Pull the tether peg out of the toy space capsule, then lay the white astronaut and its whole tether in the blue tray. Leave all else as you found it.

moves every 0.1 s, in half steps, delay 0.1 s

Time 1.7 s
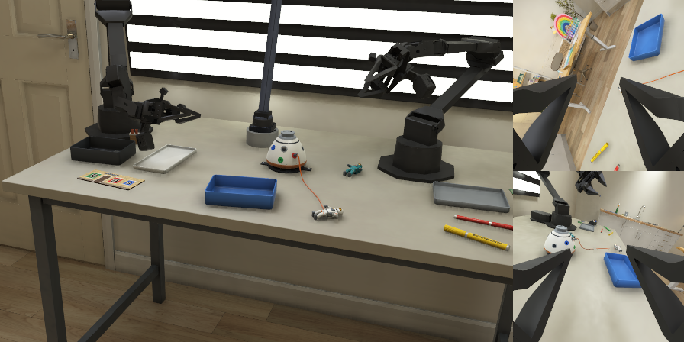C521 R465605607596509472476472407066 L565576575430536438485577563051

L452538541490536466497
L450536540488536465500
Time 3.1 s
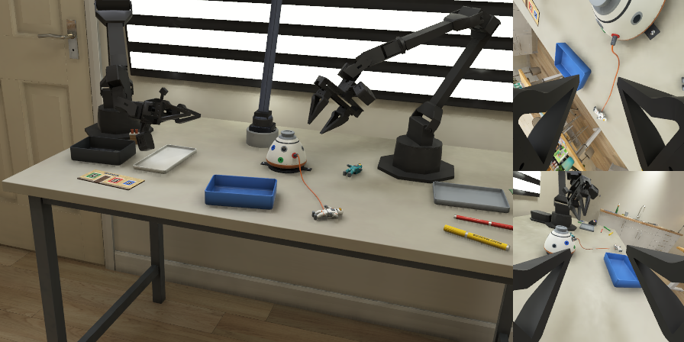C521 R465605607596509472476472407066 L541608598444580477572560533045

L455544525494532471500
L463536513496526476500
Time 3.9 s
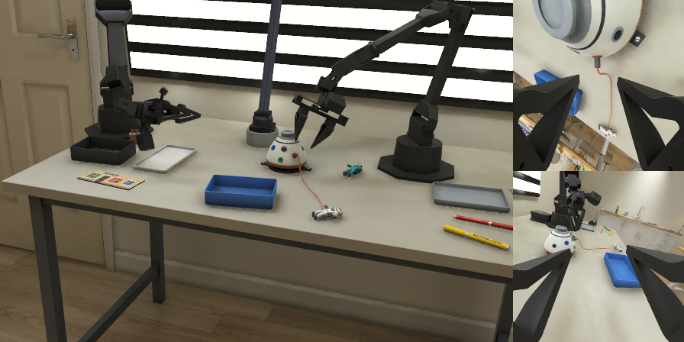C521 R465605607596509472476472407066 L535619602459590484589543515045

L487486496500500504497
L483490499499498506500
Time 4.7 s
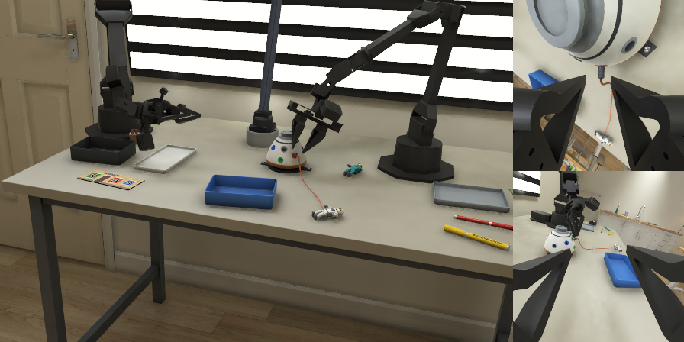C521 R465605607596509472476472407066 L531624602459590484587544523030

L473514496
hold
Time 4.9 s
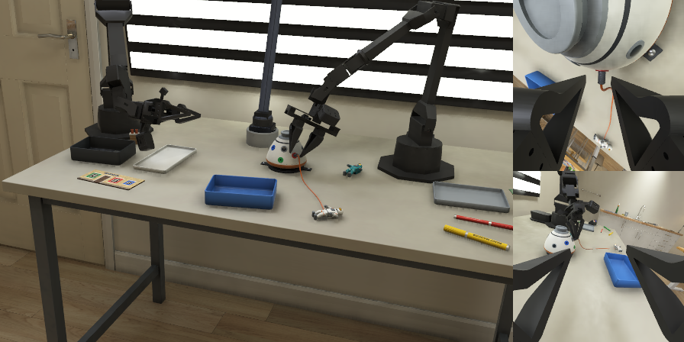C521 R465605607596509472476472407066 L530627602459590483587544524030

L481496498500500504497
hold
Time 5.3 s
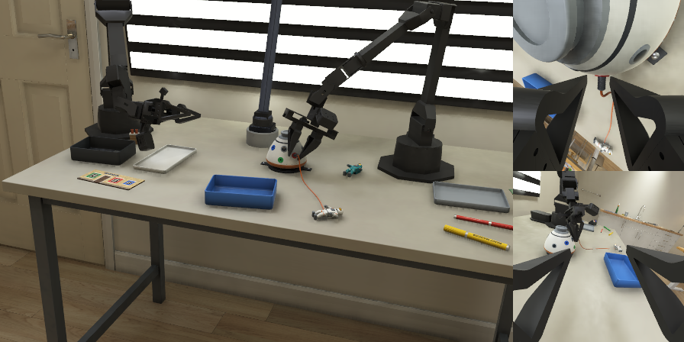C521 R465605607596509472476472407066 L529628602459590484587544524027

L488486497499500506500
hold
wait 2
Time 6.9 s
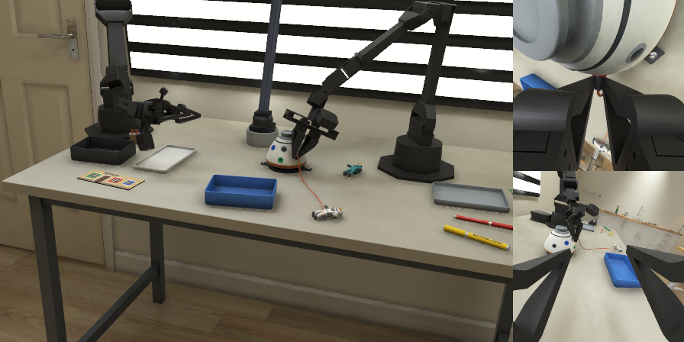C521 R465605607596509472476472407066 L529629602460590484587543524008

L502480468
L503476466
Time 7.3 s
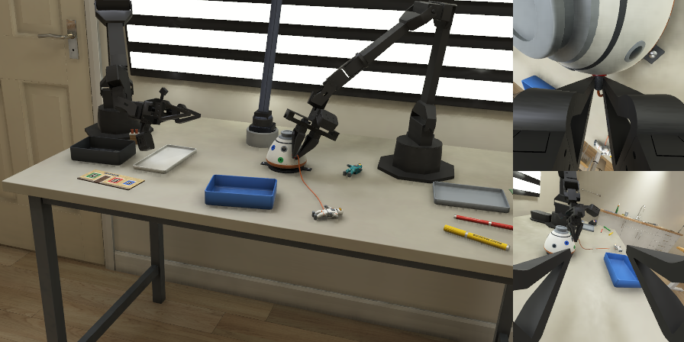C521 R465605607596509472476472407066 L529629601458590486587544522008

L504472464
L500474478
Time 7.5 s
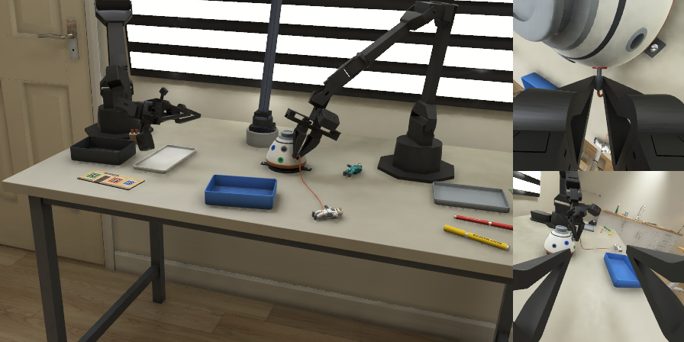C521 R465605607596509472476472407066 L530628600459590485587544522008

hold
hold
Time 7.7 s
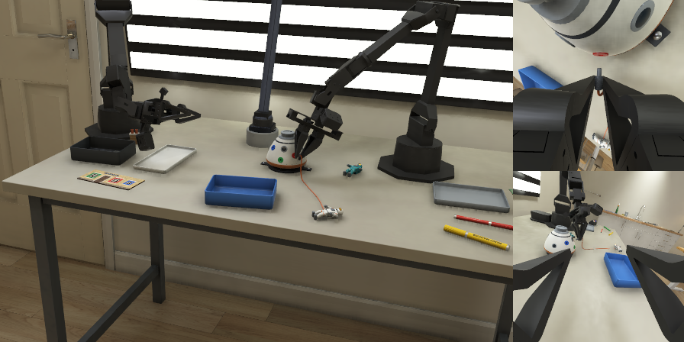C521 R465605607596509472476472407066 L531627597459590484587544524009

L493480492
hold
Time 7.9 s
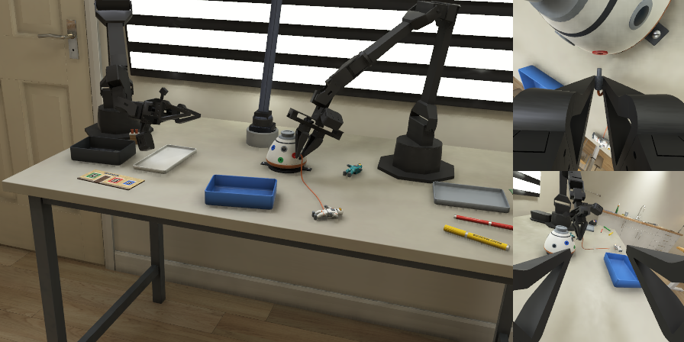C521 R465605607596509472476472407066 L531627597459590484587544524008

L491480491
L481480484499498506500
L466478473501494507500
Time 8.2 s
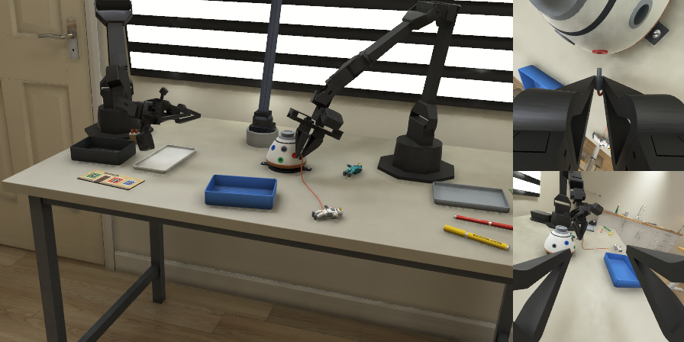C521 R465605607596509472476472407066 L531627597459590484587544524008

L443472448502486510500
L422468427506478512500
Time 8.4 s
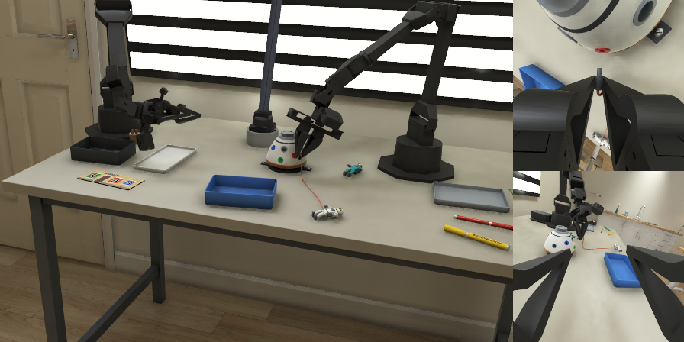C521 R465605607596509472476472407066 L530626596459590484586544525008

L404462408507472514500
L394460396510468516500
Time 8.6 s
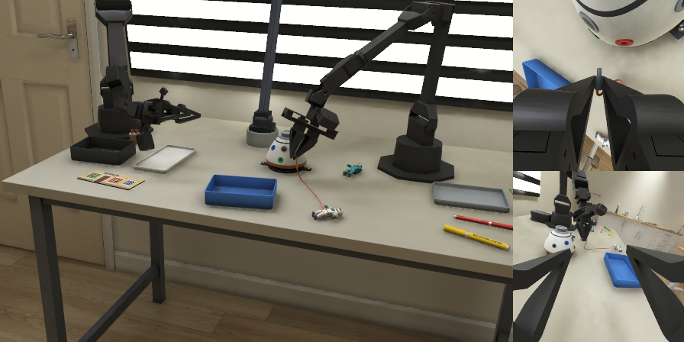C521 R465605607596509472476472407066 L527626593458590484585545528008

L385464392509466518500
L381472392509466518500
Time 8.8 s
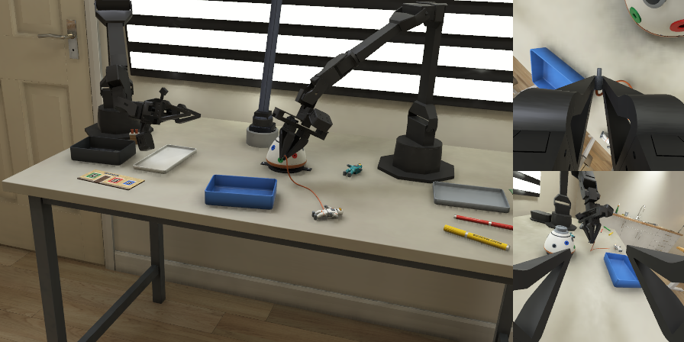C521 R465605607596509472476472407066 L519623584457589482580546538008

L376482397509464518500
L374492402509466518500
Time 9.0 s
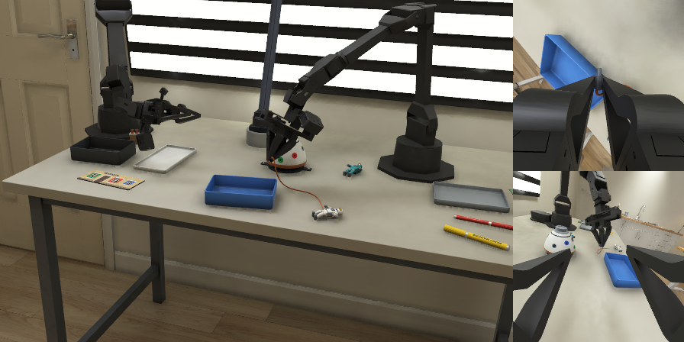C521 R465605607596509472476472407066 L510622576456588481575548546008

L377498410509468518500
L384502418507470517500
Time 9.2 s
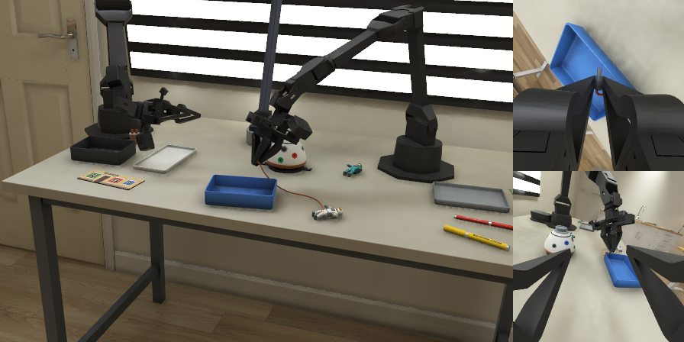C521 R465605607596509472476472407066 L501623569455587480568549555008

L408498434505476513500
L431492449503482512500
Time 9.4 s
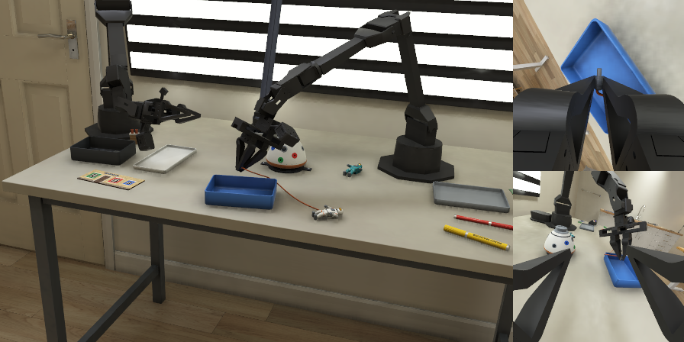C521 R465605607596509472476472407066 L492625563454586478562549562008

L456484466
hold
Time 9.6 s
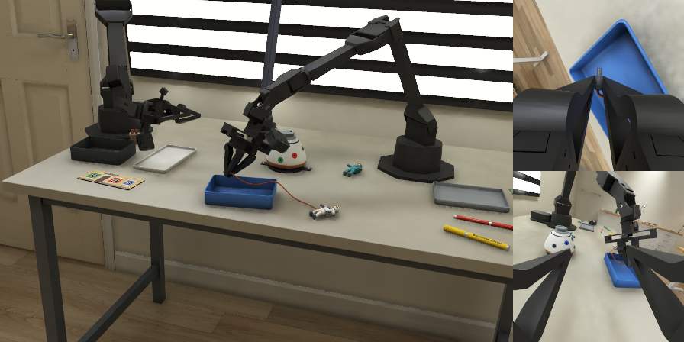C521 R465605607596509472476472407066 L486626559453585477557549566008

hold
hold
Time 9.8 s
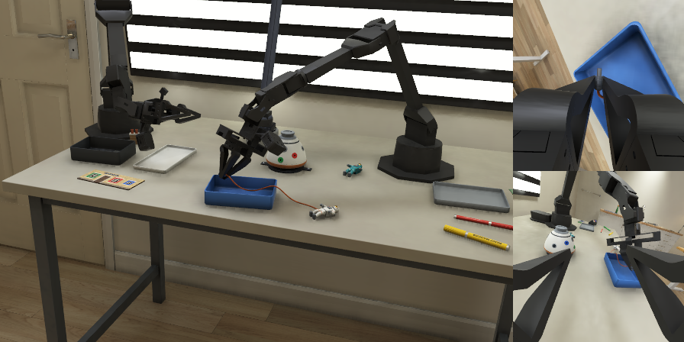C521 R465605607596509472476472407066 L484627558453585477556549567008

hold
hold
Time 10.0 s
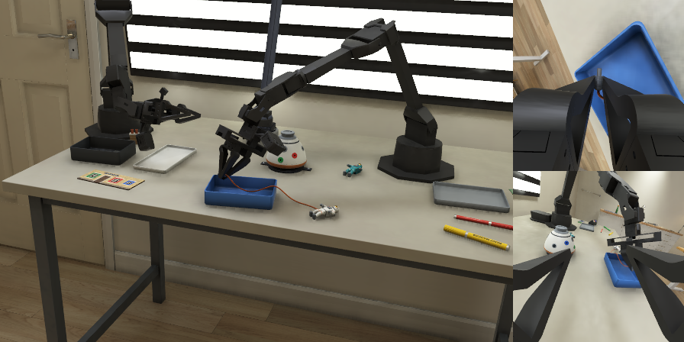C521 R465605607596509472476472407066 L484627558453585477556549567008

hold
hold
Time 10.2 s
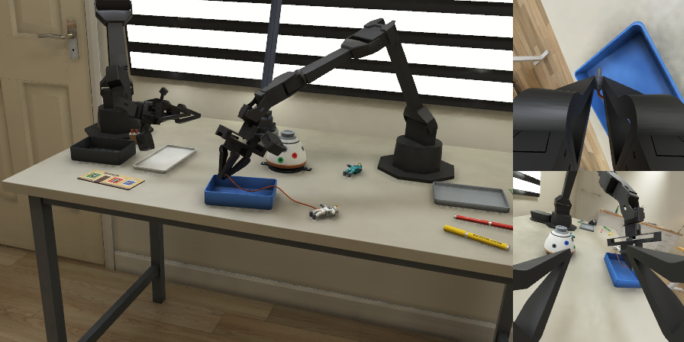C521 R465605607596509472476472407066 L484627558453585477556549567008

L486486482
L481498475497500507500
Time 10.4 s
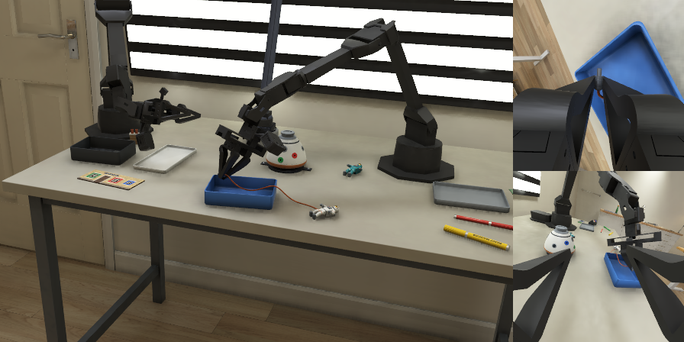C521 R465605607596509472476472407066 L484627558453585477556549567008

L480512473
L482520474
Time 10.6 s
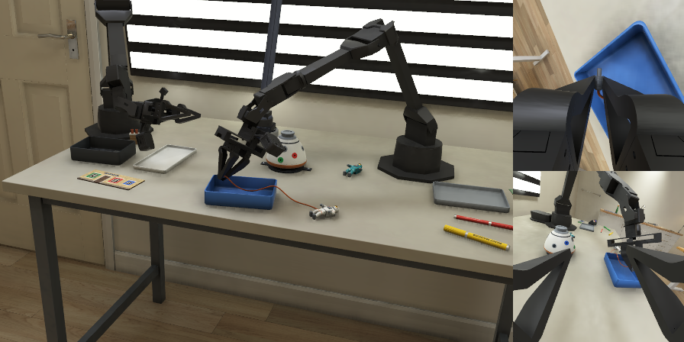C521 R465605607596509472476472407066 L483628557453585477556549567008

L490526480498498504500
L495524487498498504512
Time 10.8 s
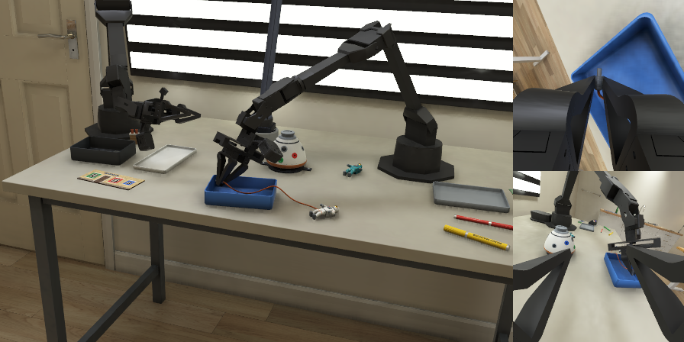C521 R465605607596509472476472407066 L483631556453585477556549567008

L498512490
L498500490498500504500
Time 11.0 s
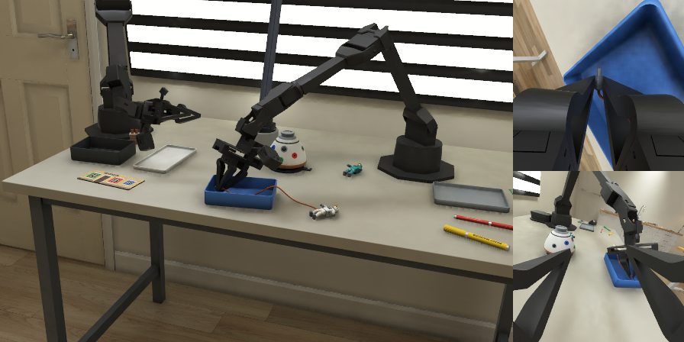C521 R465605607596509472476472407066 L483635555453585477556549567010

hold
hold
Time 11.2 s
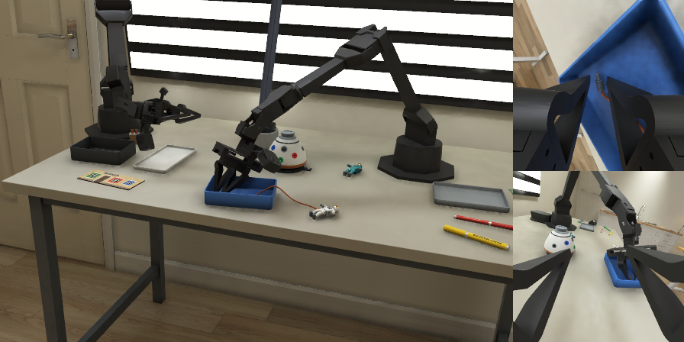C521 R465605607596509472476472407066 L482637555453585477556549567020

hold
L501462494498498504500
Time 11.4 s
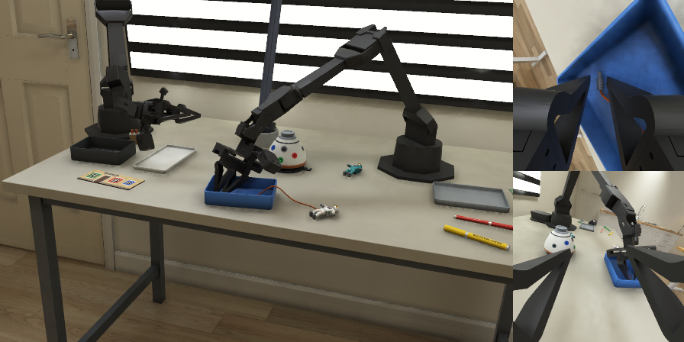C521 R465605607596509472476472407066 L482637555453585477556549567020

L505436494499494506503
L516404494503490508500
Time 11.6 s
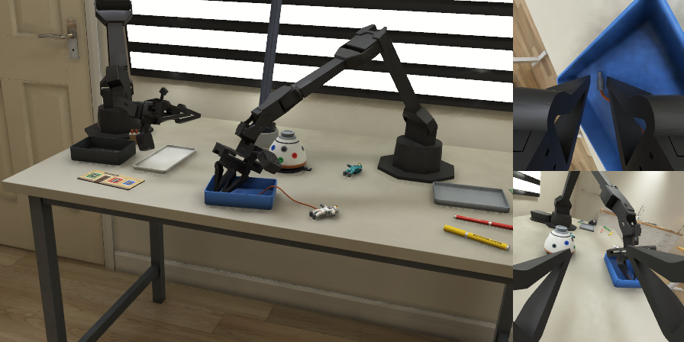C521 R465605607596509472476472407066 L482637555453585477556549567019

L529376494506482512514
L556378485511474514500
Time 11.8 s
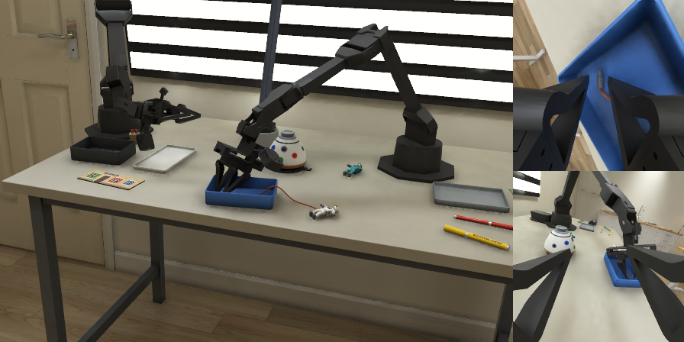C521 R465605607596509472476472407066 L484635556454586478555548568023

L584400473516464517513
L604424463521460517500
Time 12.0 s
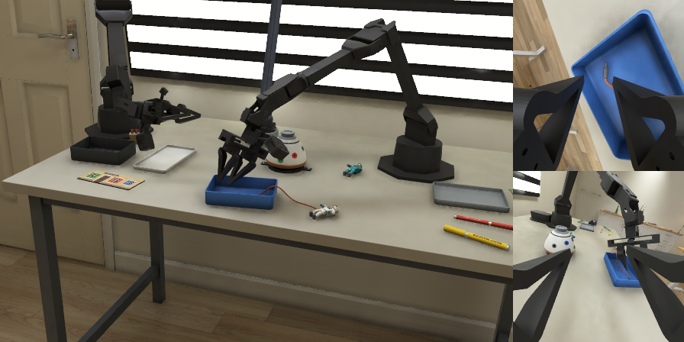C521 R465605607596509472476472407066 L486629556453586478552547571034

L613440459524456516511
L616450460524456516500
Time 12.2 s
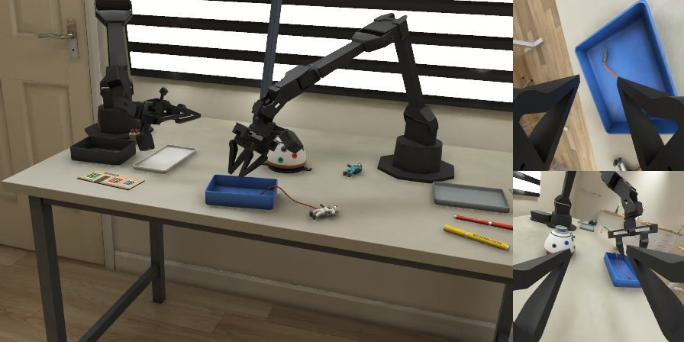C521 R465605607596509472476472407066 L495623554454586478542543580044

L617458465524456516509
L617466465524456514500
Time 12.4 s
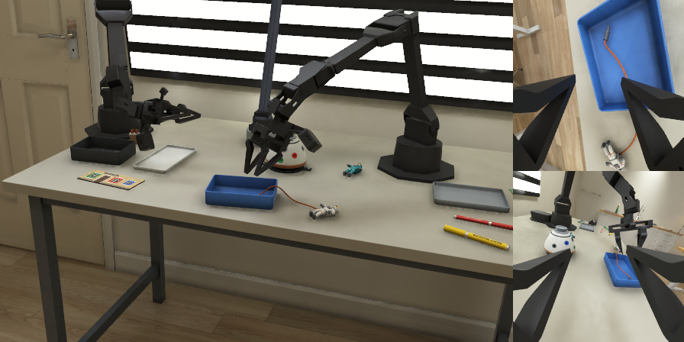C521 R465605607596509472476472407066 L504621551454586479531538587054

L617472465524458514503
L617476465524456514500
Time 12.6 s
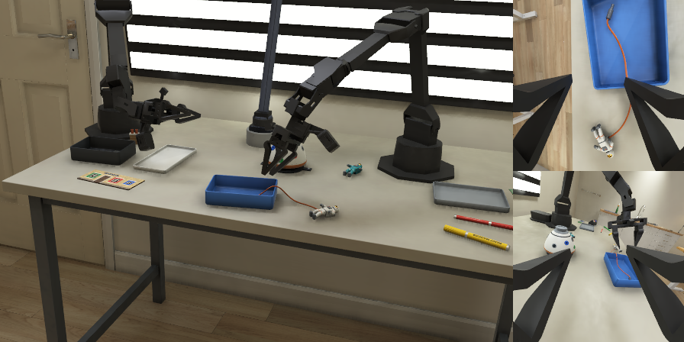C521 R465605607596509472476472407066 L513620549454587480520532593062

L617480465524458514500
L617484465523458513500
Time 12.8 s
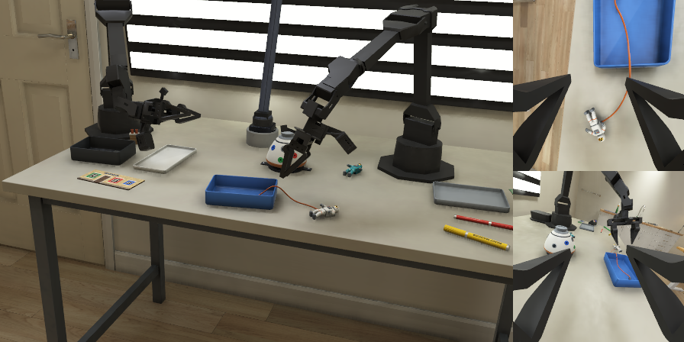C521 R465605607596509472476472407066 L520620547455587481511526596065

L616490467523458513500
L606494469520458514500
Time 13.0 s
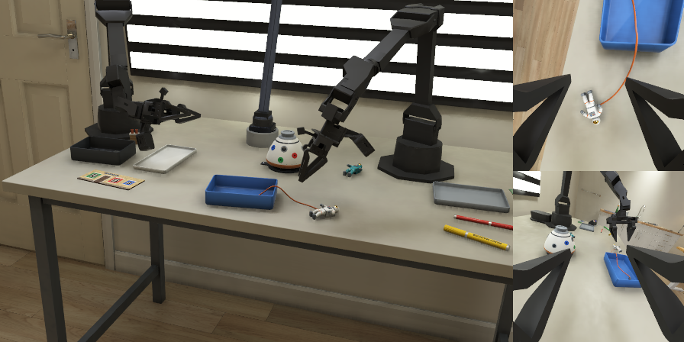C521 R465605607596509472476472407066 L530620544455587483499519598065

L592500471520462514500
L560510477517468510500
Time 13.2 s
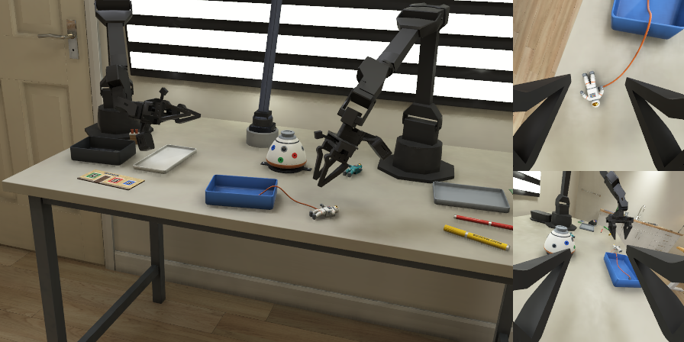C521 R465605607596509472476472407066 L539621542455588484488512599065

L528516482513476506500
L507514490507484503500
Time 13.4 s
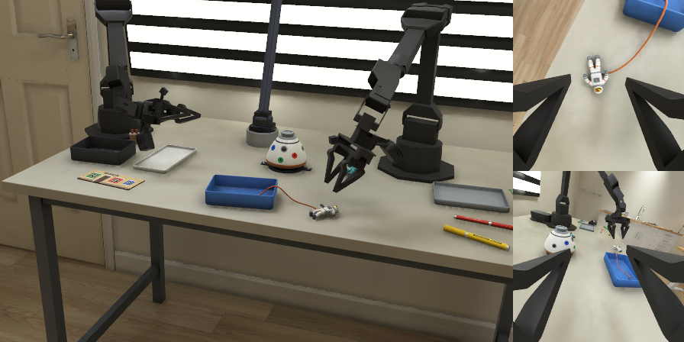C521 R465605607596509472476472407066 L547623539454587485475504597065

hold
hold
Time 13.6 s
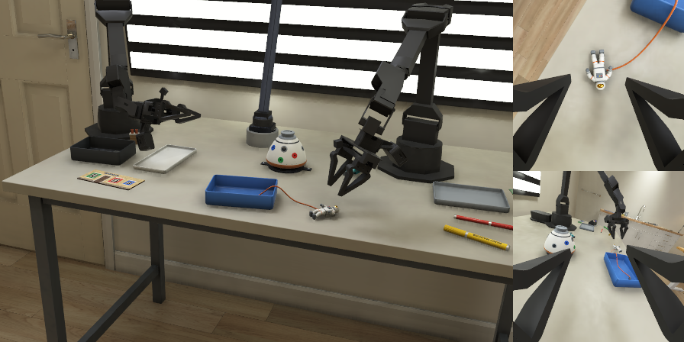C521 R465605607596509472476472407066 L548625538454588485470501596065

hold
L496502500501494503500
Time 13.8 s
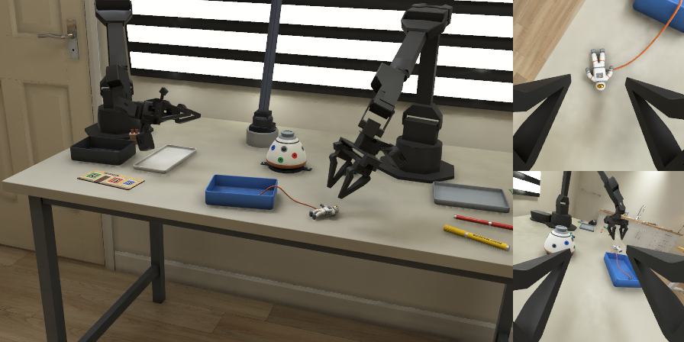C521 R465605607596509472476472407066 L548626538454588485469500595065

L493512501501490503500
L490528502501482503500
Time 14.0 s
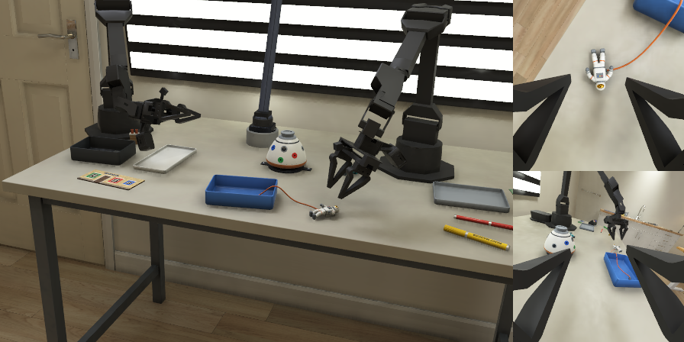C521 R465605607596509472476472407066 L548626538454588485469500595065

L481542502501478503500
L474542494498482504500
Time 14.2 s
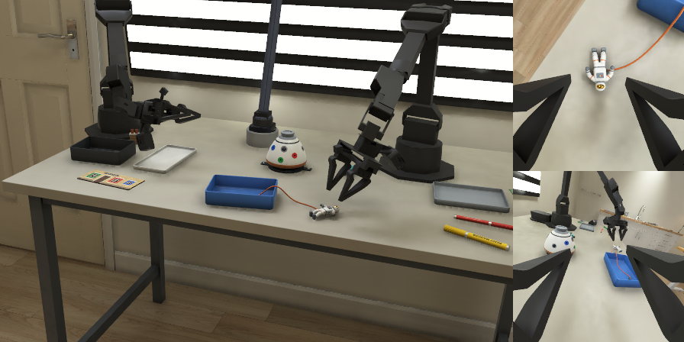C521 R465605607596509472476472407066 L548627538454588484466499594065

L468536487496488503500
L470528484
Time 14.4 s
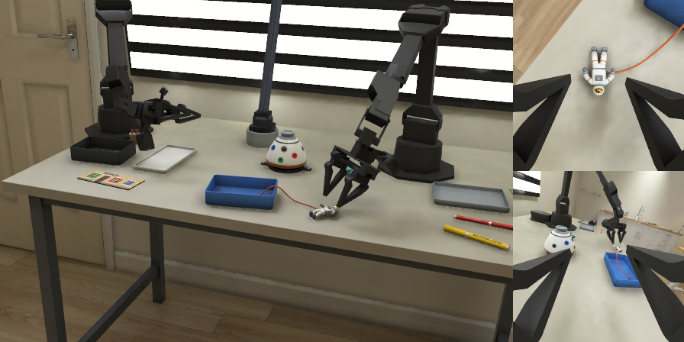C521 R465605607596509472476472407066 L547632538455587481459499591065

L474522485
L476508486
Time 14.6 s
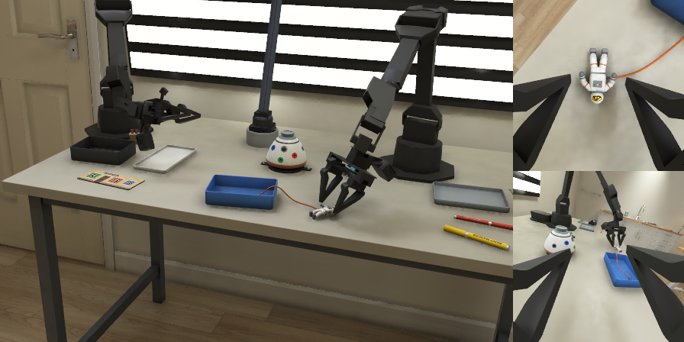C521 R465605607596509472476472407066 L545636538456588480457499590065

hold
hold
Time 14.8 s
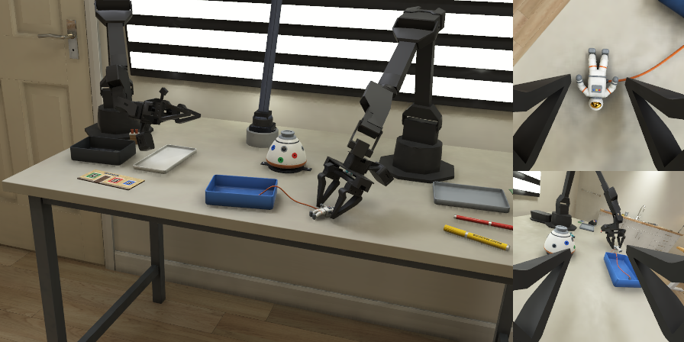C521 R465605607596509472476472407066 L544638537456588480456499590065

L487486490494502504496
hold
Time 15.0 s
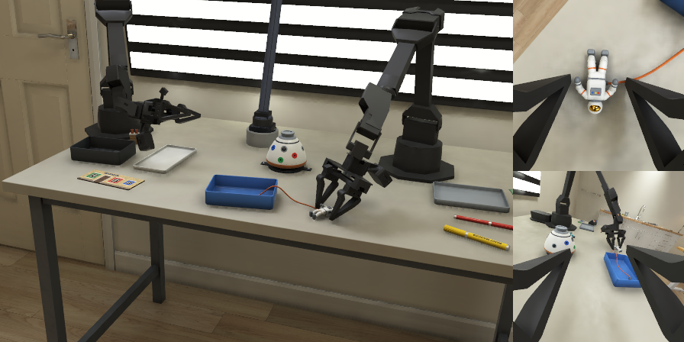C521 R465605607596509472476472407066 L544639537456588480456498590065

L489484490494502504496
hold
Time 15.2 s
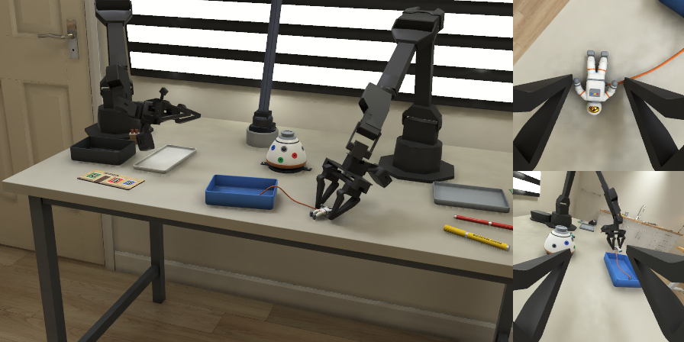C521 R465605607596509472476472407066 L544639537456588480457499590061

L491486491496500503496
hold
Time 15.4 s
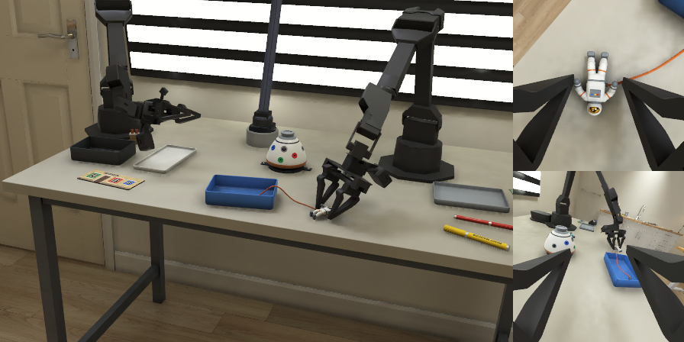C521 R465605607596509472476472407066 L544639537456587480457499590057

L491486491496500503496
hold
